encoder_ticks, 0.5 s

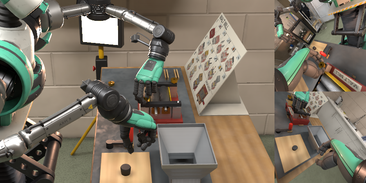R joints -24 82 41 132 88 -64 3, 415 -269 202, 0 0 -100, 82 57 0, 18, tips 15 31 124, 23 63 125, 6 64 125, -10 40 66, -21 39 60. L joints 99 42 -94 93 126 -74 -78, 454 72 148, 1 -2 -100, 54 84 -1, 17, tips 14 -30 124, 23 -63 125, 5 -61 125, -10 -43 56, -22 -42 51. Torso joints 214. Base. Camera 385 -1152 858, 3 87 -49, 100 -4 0
1776,2980,2517,3552,3054,1325,2083,18,15,31,124,23,63,125,6,64,125,-10,40,66,-21,39,60,3179,2522,974,3109,3487,1202,1161,17,14,-30,124,23,-63,125,5,-61,125,-10,-43,56,-22,-42,51,214,0,0,2048

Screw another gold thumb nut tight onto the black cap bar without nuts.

1774,2978,2516,3553,3052,1326,2083,18,15,31,124,23,63,125,6,64,125,-10,40,66,-22,39,60,3181,2320,968,2923,3455,868,692,17,14,-30,124,23,-64,125,5,-62,125,-10,-42,56,-21,-42,51,215,0,0,2048
